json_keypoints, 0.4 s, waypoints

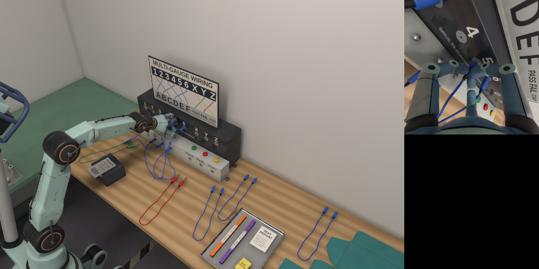R 715 -24 157, 81 -1 -58, 28 -87 41, 7, tips 0 -14 132, 5 3 127, -12 6 133. Base. Camera -168 -976 1186, 58 50 -65, 64 -77 -3
{"arm": {"points": [617.1, -22.8, 226.5, 711.2, -12.1, 151.6, 718.6, -35.2, 162.4], "thumb": [0.0, -14.2, 132.2], "index": [5.2, 3.2, 127.4], "middle": [-12.0, 6.3, 132.6]}, "base": [0.0, 0.0, 0.000]}

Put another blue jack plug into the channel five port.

{"arm": {"points": [616.6, -22.0, 226.5, 709.6, -8.0, 150.1, 719.2, -37.6, 163.9], "thumb": [0.0, -18.7, 132.3], "index": [8.2, 5.2, 127.7], "middle": [-15.1, 7.5, 132.7]}}
